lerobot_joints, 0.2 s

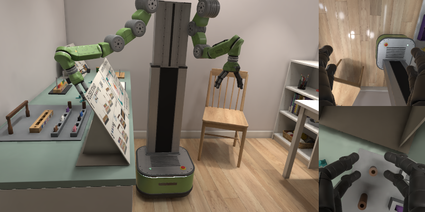R joints 58 29 17 39 130 142 47, 326 -547 85, -15 40 -91, 94 35 0, 41, tips 18 -29 147, 18 29 146, -18 29 147, -18 -29 147. L joints 20 -38 60 91 60 -147 130, 351 294 168, 0 0 -100, 0 -100 0, 126, tips 18 74 147, 18 -74 147, -18 -74 147, -18 74 147. Torso joints 825. Base. Camera 1679 -318 502, -93 14 -33, 13 99 6
{"right_j1.pos": 57.8, "right_j2.pos": 29.2, "right_j3.pos": 17.3, "right_j4.pos": 38.7, "right_j5.pos": 130.1, "right_j6.pos": 141.6, "right_j7.pos": 47.3, "right_grip.pos": 33, "right_thumb_x.pos": 18.4, "right_thumb_y.pos": -28.7, "right_thumb_z.pos": 146.8, "right_index_x.pos": 18.4, "right_index_y.pos": 28.8, "right_index_z.pos": 146.5, "right_middle_x.pos": -18.4, "right_middle_y.pos": 29.2, "right_middle_z.pos": 146.7, "right_ring_x.pos": -18.4, "right_ring_y.pos": -28.9, "right_ring_z.pos": 147.0, "left_j1.pos": 19.8, "left_j2.pos": -38.3, "left_j3.pos": 60.0, "left_j4.pos": 90.9, "left_j5.pos": 59.7, "left_j6.pos": -147.4, "left_j7.pos": 129.9, "left_grip.pos": 100, "left_thumb_x.pos": 18.4, "left_thumb_y.pos": 74.0, "left_thumb_z.pos": 146.6, "left_index_x.pos": 18.4, "left_index_y.pos": -74.1, "left_index_z.pos": 146.5, "left_middle_x.pos": -18.4, "left_middle_y.pos": -74.1, "left_middle_z.pos": 146.5, "left_ring_x.pos": -18.4, "left_ring_y.pos": 74.1, "left_ring_z.pos": 146.5, "t1.pos": 825.0, "forward.pos": 0.0, "left.pos": 0.0, "turn_left.pos": 0.0}

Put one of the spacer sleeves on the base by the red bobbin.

{"right_j1.pos": 57.7, "right_j2.pos": 30.6, "right_j3.pos": 14.8, "right_j4.pos": 38.5, "right_j5.pos": 131.9, "right_j6.pos": 139.1, "right_j7.pos": 49.0, "right_grip.pos": 33, "right_thumb_x.pos": 18.4, "right_thumb_y.pos": -28.1, "right_thumb_z.pos": 146.6, "right_index_x.pos": 18.4, "right_index_y.pos": 29.0, "right_index_z.pos": 146.5, "right_middle_x.pos": -18.4, "right_middle_y.pos": 29.2, "right_middle_z.pos": 146.4, "right_ring_x.pos": -18.4, "right_ring_y.pos": -28.2, "right_ring_z.pos": 146.9, "left_j1.pos": 19.8, "left_j2.pos": -38.3, "left_j3.pos": 60.0, "left_j4.pos": 90.8, "left_j5.pos": 59.7, "left_j6.pos": -147.4, "left_j7.pos": 129.9, "left_grip.pos": 100, "left_thumb_x.pos": 18.4, "left_thumb_y.pos": 74.0, "left_thumb_z.pos": 146.6, "left_index_x.pos": 18.4, "left_index_y.pos": -74.1, "left_index_z.pos": 146.5, "left_middle_x.pos": -18.4, "left_middle_y.pos": -74.1, "left_middle_z.pos": 146.5, "left_ring_x.pos": -18.4, "left_ring_y.pos": 74.1, "left_ring_z.pos": 146.5, "t1.pos": 825.0, "forward.pos": 0.2, "left.pos": 0.0, "turn_left.pos": 0.0}
